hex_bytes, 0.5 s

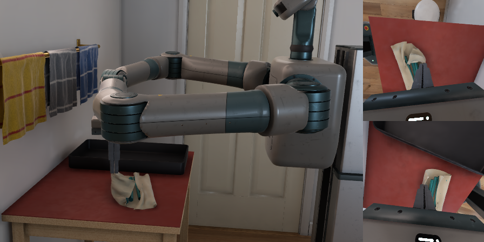R -211 442 1321, 1 100 -5, 99 -1 13, 2. L -194 441 1200, 0 100 6, -99 0 -13, 1. Base. Camera 539, 1 23 97, 100 -3 0

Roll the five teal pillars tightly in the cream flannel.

81E5F89E9800800800FAD818A209F0800800800F9C800800800
